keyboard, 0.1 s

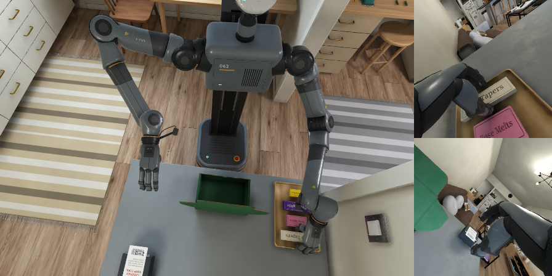R -186 804 192, -7 85 -52, 3 -52 -85, 65, tips 17 6 124, 27 87 125, 6 87 125, -16 88 121. L 410 1040 -9, -11 99 -5, 13 6 99, 48, tips 17 -14 124, 26 -79 125, 6 -79 124, -15 -79 121. Base. Camera 1073, 1 91 41, 100 -1 0

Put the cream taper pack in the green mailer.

L> f3
